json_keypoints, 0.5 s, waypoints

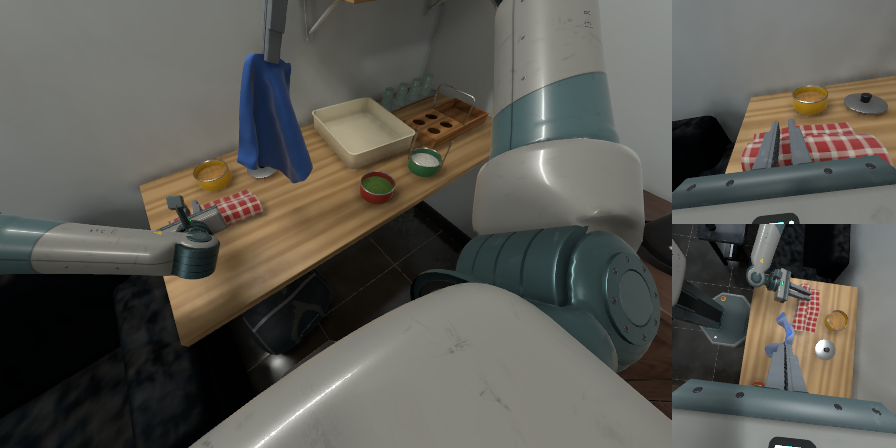R 563 -207 409, 0 34 -94, 100 1 0, 2. L 661 63 84, 93 1 -38, 1 -100 0, 16. Base. Head -34 54. Camera 117 -42 546, 49 -33 -81, -56 -83 0
{"right": {"points": [563.3, -248.0, 522.2, 551.9, -207.4, 409.3, 573.8, -207.3, 409.3]}, "left": {"points": [549.9, 61.6, 129.5, 661.2, 44.5, 84.3, 660.9, 80.7, 84.2]}, "base": [0.0, 0.0, 0.000], "head": [-0.591, 0.934]}

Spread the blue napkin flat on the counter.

{"right": {"points": [563.3, -248.0, 522.2, 552.9, -207.4, 409.3, 572.9, -207.3, 409.2]}, "left": {"points": [540.9, 61.4, 103.5, 652.0, 43.9, 57.9, 651.8, 80.0, 57.9]}, "base": [0.1, -0.4, -0.001]}
